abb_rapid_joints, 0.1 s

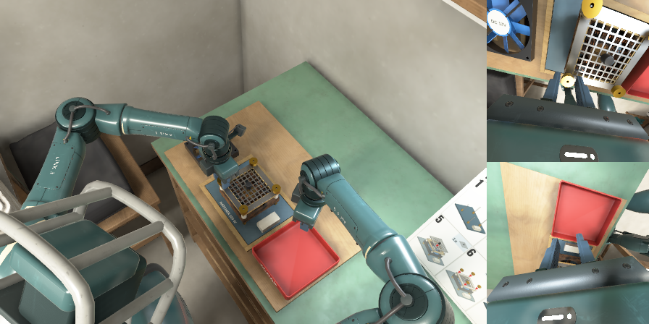R joints 126 36 -125 102 -63 73 141, 455 -173 967, -1 0 -100, -100 -4 1, 33. L joints 97 27 -98 94 -84 84 44, 471 84 909, 0 0 -100, -39 -92 0, 29. Torso joints 336. Base. Camera 39 -272 1854, 45 30 -84, 51 -86 -3
T_ROB_R: MoveAbsJ [125.6,35.5,-125.5,102.1,-63.5,73.2,141.2], vmax, fine, tool0;
T_ROB_R: g_MoveTo 32.7;
T_ROB_L: MoveAbsJ [97.3,26.8,-98.5,94.1,-83.8,84.2,43.7], vmax, fine, tool0;
T_ROB_L: g_MoveTo 28.6;
Set_torso [336.1];
Set_base [0.0,0.0,0.0];

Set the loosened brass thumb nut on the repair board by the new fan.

T_ROB_L: MoveAbsJ [96.2,27.2,-97.0,94.5,-84.9,84.9,13.5], vmax, fine, tool0;
Set_base [-0.2,0.0,0.0];
